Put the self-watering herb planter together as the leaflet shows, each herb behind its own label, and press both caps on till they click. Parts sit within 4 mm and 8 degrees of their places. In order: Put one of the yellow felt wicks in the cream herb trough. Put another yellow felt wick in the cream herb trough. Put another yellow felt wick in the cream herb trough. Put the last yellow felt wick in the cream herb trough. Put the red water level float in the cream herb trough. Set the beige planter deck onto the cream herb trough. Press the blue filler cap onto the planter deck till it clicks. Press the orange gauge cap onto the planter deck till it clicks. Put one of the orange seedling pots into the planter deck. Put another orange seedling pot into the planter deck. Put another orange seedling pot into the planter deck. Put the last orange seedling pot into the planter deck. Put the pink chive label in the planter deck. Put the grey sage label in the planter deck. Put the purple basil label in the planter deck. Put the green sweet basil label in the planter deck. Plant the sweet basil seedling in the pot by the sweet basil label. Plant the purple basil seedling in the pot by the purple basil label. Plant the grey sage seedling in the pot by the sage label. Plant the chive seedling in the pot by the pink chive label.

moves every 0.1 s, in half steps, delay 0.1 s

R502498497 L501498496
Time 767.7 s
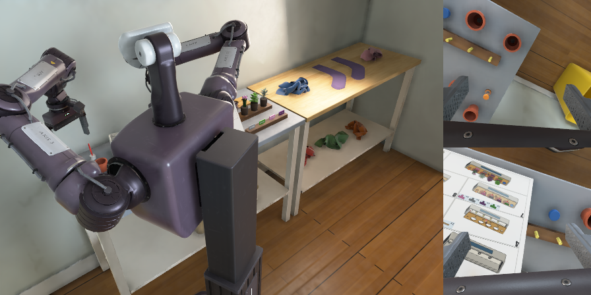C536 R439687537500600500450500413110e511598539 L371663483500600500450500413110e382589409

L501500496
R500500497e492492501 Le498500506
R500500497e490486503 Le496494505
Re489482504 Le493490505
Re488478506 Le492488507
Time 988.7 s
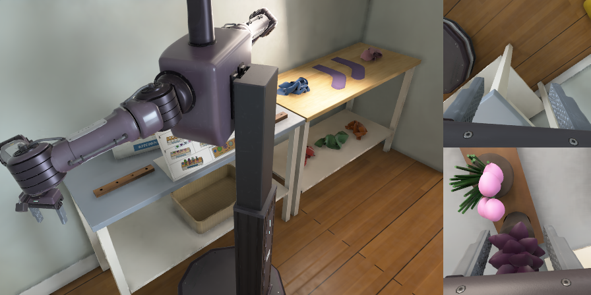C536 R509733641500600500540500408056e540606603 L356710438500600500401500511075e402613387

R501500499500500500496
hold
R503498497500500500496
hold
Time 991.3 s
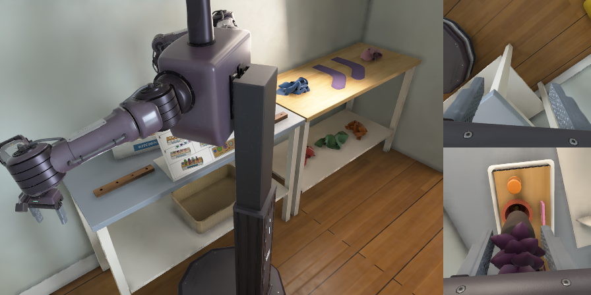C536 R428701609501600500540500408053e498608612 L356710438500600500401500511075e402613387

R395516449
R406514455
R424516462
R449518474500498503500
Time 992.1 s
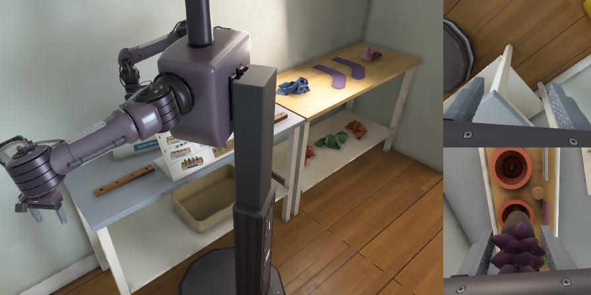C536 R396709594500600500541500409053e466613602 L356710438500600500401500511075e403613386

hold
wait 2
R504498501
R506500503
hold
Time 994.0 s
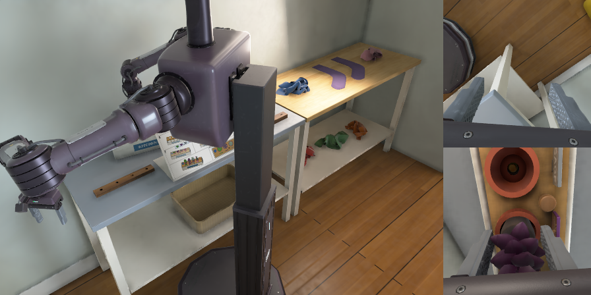C536 R397722595500600500541500409053e464620600 L356710438500600500401500511075e403613387

hold
R503498500500500500510
R503498500500500500509
hold
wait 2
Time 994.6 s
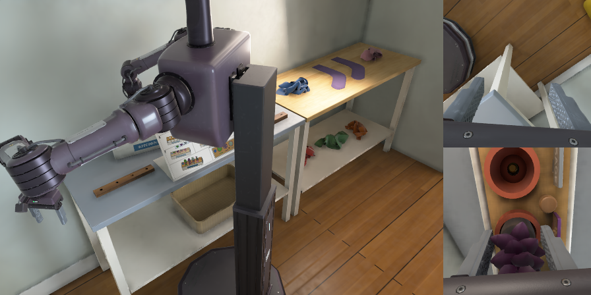C536 R397722595500600500541500409058e463620599 L356710438500600500401500511075e403613387

hold
R503494500
R503484500
R503482500
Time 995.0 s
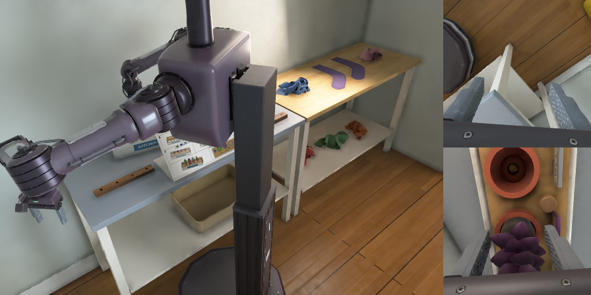C536 R397722595500600500541500409062e464620600 L356710438500600500401500511075e403613387

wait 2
R503498500
hold
R503488500
R503470500
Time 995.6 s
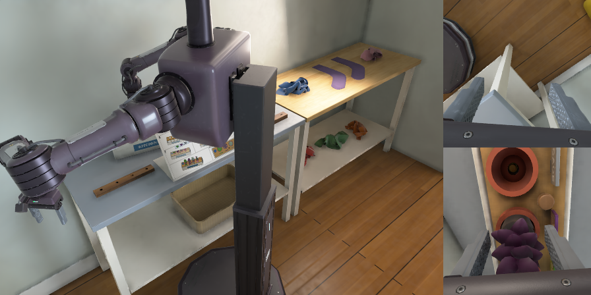C536 R397720595500600500541500409062e464619600 L356710438500600500401500511075e403613387

R508448503e508472509
R518432510e514462514
R539442523
R567474541500496500500
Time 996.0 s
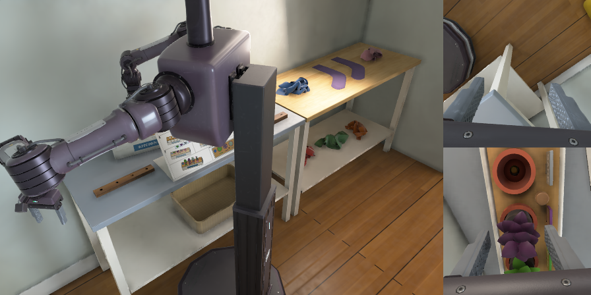C536 R398710596500600500541500409062e467613603 L356710438500600500401500511075e403613387

R583498554
R587506558499496499500
R588508556499496499500
R587508555500496500500
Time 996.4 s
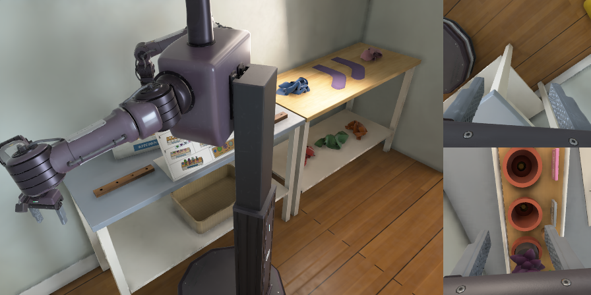C536 R414707607500600500543500410062e483611610 L356710438500600500401500511075e403613387

R588508554500496500500
R588506554500496500500
R585506554500496500500
R580506551500496500500
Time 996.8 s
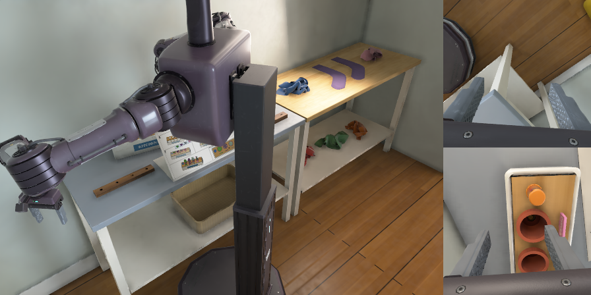C536 R433709619500600500546500411062e501610613 L356710438500600500401500511075e402613387

R566504542500496500500
R548502529
R529502516
R514500506
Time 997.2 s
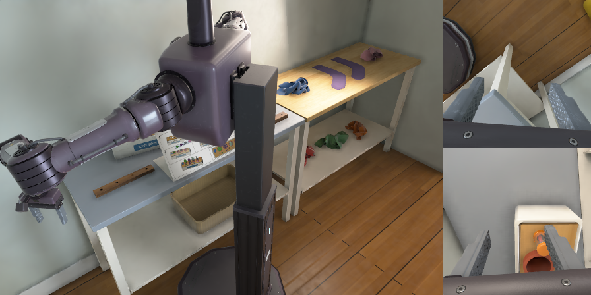C536 R448710628499600500548500413062e513609612 L356710438500600500401500511075e402613387

hold
hold
hold
hold
R500498497
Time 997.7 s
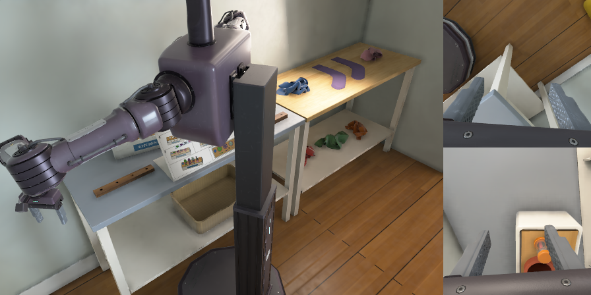C536 R449710629500600500548500412062e514609612 L356710438500600500401500511075e402613387

hold
R500498497
hold
hold
hold
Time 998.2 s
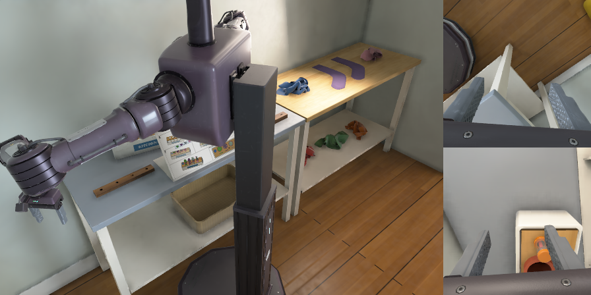C536 R449710629500600500548500412062e514609612 L356710438500600500401500511075e402613387

B498496495
B493486481
B487474463
B483465451
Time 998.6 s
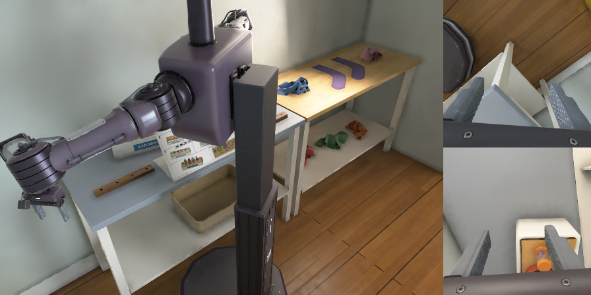C536 R457710632500600501545500411062e519609613 L357711445501600501401500515075e402613391

B482464450
B485470459
B491482476
hold
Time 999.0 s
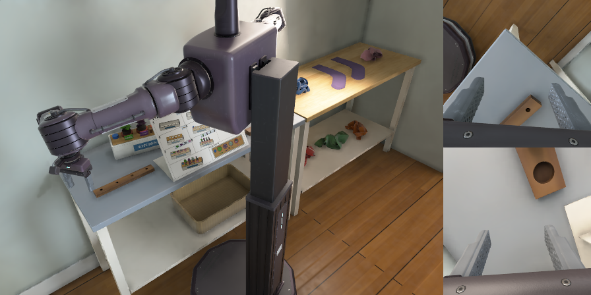C536 R494711650499600499532500405062e551609619 L369709478499600500404499528075e403613416

hold
hold
hold
hold
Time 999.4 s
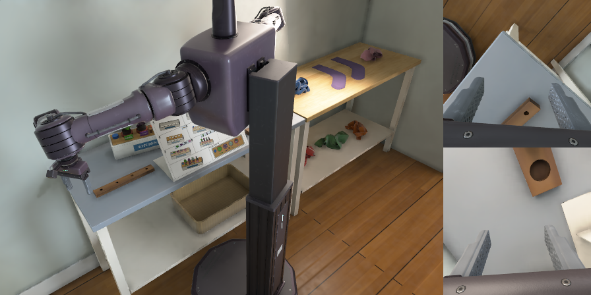C536 R490709647500600501532500405062e553609620 L366711475501600501404501528075e404613418

hold
hold
hold
hold
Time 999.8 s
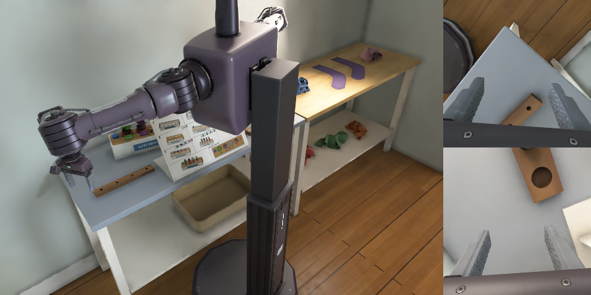C536 R493710649499600500532500405062e554609620 L368710477500600500404500528075e404613418

hold
R521496505500500500514
R544496517
R566494525500498500500
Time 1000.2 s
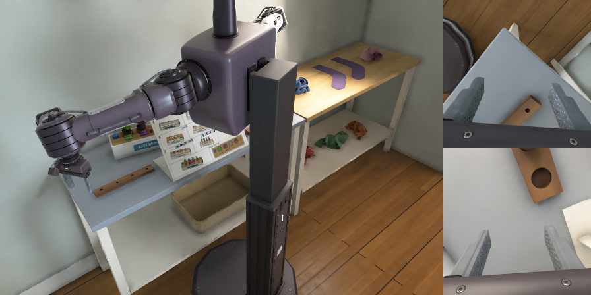C536 R495710649500600500532500405062e554609619 L367711476500600500404500528075e404613418

R581492531500496500500
R590492535500494500500 L501498498
R592494536
R594496538500496500500
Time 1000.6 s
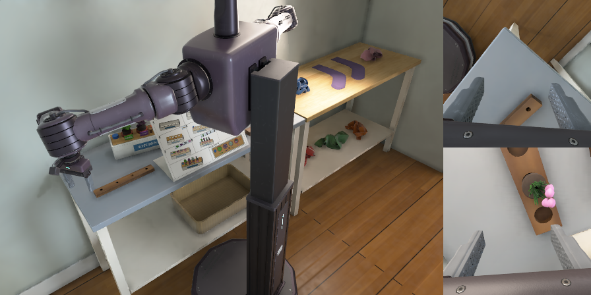C536 R513709657500600500535500406076e564607615 L368710476500600500404500528075e404613418

R595498539500494500500
R594498540
R594498538503496500500
R589498534503496500500
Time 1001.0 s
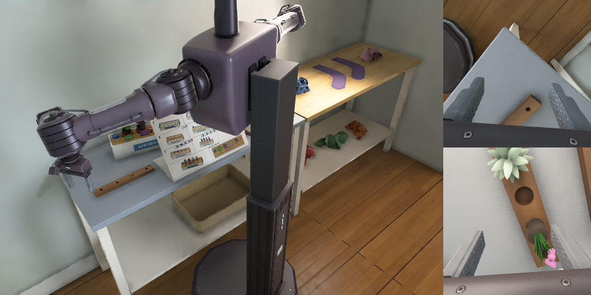C536 R534709666500600500538500408076e571606611 L367710477500600500404500528075e404613418

R581500531500496500500
R560504523
R538506515
R520504507
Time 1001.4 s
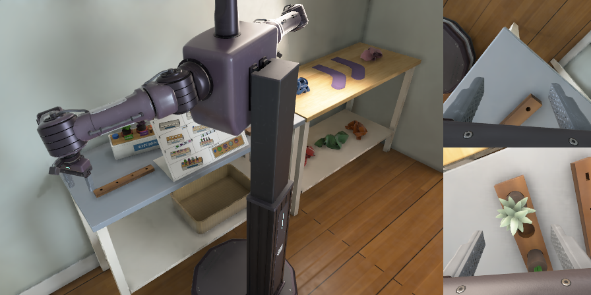C536 R549710672500600500540500409076e573605610 L368710477500600500404500528075e404613418

hold
hold
hold
hold
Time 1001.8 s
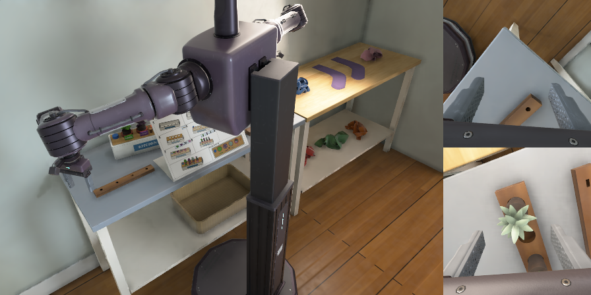C536 R551710673500600500540500409076e572605611 L367710477500600500404500528075e404613418

hold
R500512497
R498528499
R498550499
R498570499501500498500
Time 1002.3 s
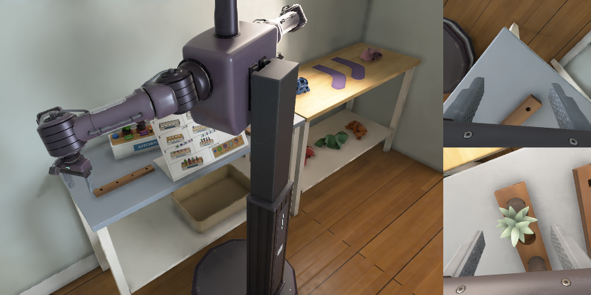C536 R551713673500600500540500409076e571606612 L367710476500600500404500528075e404613418

R501580498
R501576498
R501550498
R501520496
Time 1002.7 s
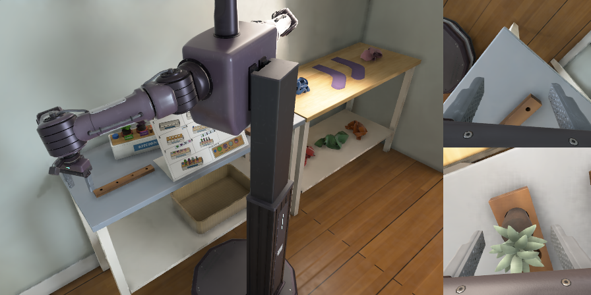C536 R551730673501600500540499409076e562612616 L367710477500600500404500528075e404613418

R502504497
hold
hold
hold
